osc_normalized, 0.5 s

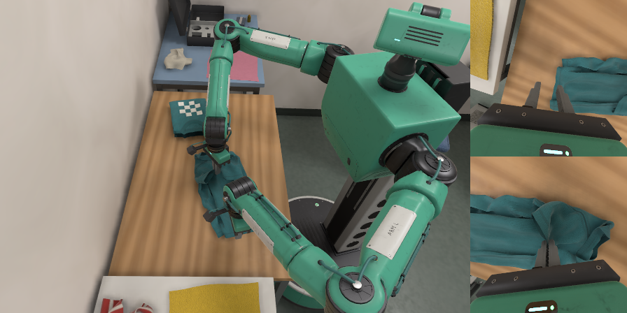R 523 -132 58, -1 7 -100, 36 -93 -7, 3. L 518 144 97, 0 1 -100, -1 -100 -1, 33. Base. Camera 684 582 999, -20 -62 -76, -97 25 5

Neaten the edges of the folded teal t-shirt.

[0.000, -0.025, 0.040, -0.019, 0.001, 0.056, 0.99, 0.000, 0.000, 0.000, 0.000, 0.000, 0.000, 0.40, 0.000, 0.000, 0.000]
